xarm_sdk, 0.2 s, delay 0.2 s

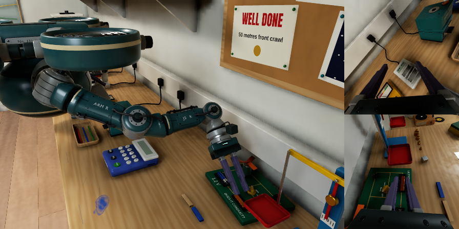R 429 -516 60, 1 -70 -71, -98 12 -14, 18. L 223 323 122, 73 -41 -55, -66 -63 -40, 80. Camera 18 -933 537, 40 82 -41, 90 -44 0
right.set_servo_cartesian([428.9, -516.4, 60.3, -169.0, -43.6, -104.8])
right.set_gripper_position(194)
left.set_servo_cartesian([223.1, 323.0, 121.8, -143.8, -46.8, -74.3])
left.set_gripper_position(850)

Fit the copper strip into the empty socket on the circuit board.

right.set_servo_cartesian([433.0, -482.9, 114.1, -168.9, -43.5, -104.9])
right.set_gripper_position(619)
left.set_servo_cartesian([223.3, 323.1, 121.9, -143.8, -46.8, -74.3])
